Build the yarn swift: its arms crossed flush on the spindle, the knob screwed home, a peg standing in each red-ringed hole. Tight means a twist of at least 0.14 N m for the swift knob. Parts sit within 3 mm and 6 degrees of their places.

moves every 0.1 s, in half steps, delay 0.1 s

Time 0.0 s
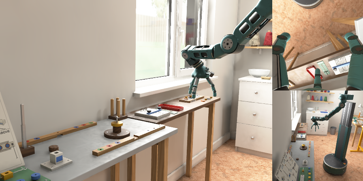C509 R588565623500600500400500506148t500416653i573542653m427542653e613496575

hold
R502502502510500508500t500505500i496498500m504498500
R508500500527502519500
R520498496534504523500i496498500m504498500
R530496497529506520500
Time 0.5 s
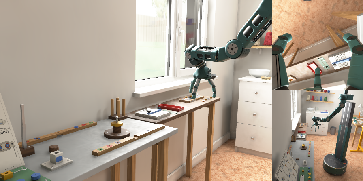C509 R588565623492599512401491507142t500420653i569540653m431540653e618502570

R539498501522510514500t500508502i489494503m511494503
R546500506519512512500t500501500i499499500m501499500
R549502507519512510500t500506501i491495502m509495502
R546502506519512510500t500496499i504502498m496502498
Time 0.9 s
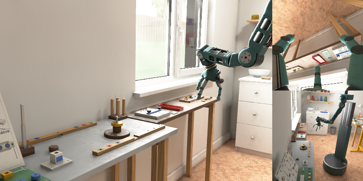C509 R596565624483595527403480510130t500425654i563536654m437536654e629511559

R540500505516510509500t500498499
R529500502512508506500
R517500502
hold
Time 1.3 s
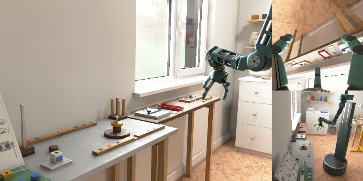C509 R604565625480590539405472515136t500423653i566538653m434538653e637515552

hold
hold
hold
R502500498 B501500501
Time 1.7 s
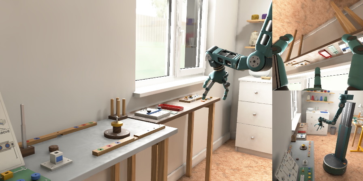C509 R605565626480590539405473515137t500423652i567538652m433538652e637515552

B506500506
B514500516
B524501527
R492502500 B533501537
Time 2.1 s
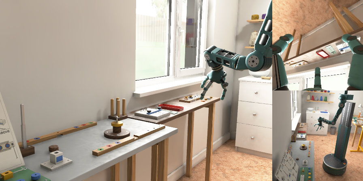C509 R599565624479590539405472512137t500423652i567538652m433538652e634515551

B542502545
B549502554
R497500497 B555503561
R497500497 B560504567
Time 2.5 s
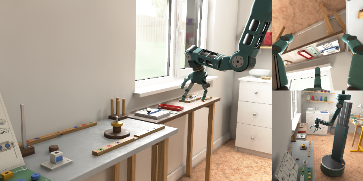C509 R572565614475590536404472501137t500423652i567538652m433538652e615515546

B565504572
B569505574
B571505577
B572505579
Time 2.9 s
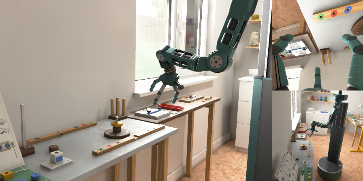C509 R524565587467590529406473478137t500423652i567538652m433538652e586515533

B571505577
B570505577
B567505573
B563505569
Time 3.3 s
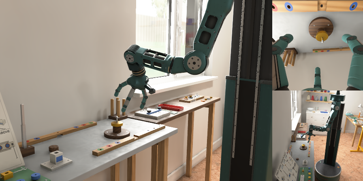C509 R485565550461590521414473457137t500423652i567538652m433538652e557515512

B557504562
B551503555
B545503547
B537502539
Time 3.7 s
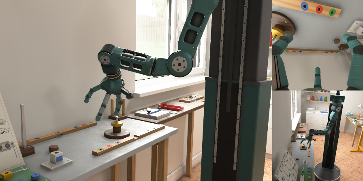C509 R460565515458590514423473442137t500423652i567538652m433538652e538515489

R503498503 B528502529
B519501519
R503498505 B510501510
B504501500
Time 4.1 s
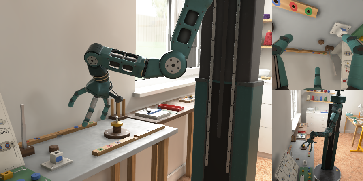C509 R452565498457590510428473436137t500423652i567538652m433538652e530515477

R503498505 B504501492
B509501481
B515501469
R497502497 B520500457
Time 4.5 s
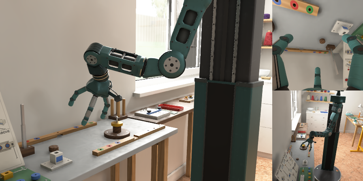C509 R451565501457590511426472439137t500423652i567538652m433538652e528515476

B524500446
R498502500 B528499436
B531499427
R501500504 B534498420
